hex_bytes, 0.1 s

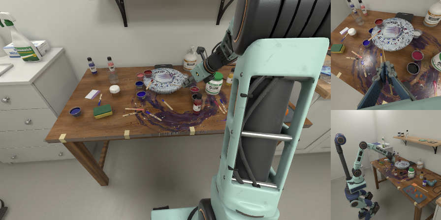R 102 429 618, -40 79 47, 75 -1 66, 2. Base. Head -4 45. Camera 615, 0 71 71, 100 0 0

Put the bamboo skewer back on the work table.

7387927F486F845780FFF800800800800800
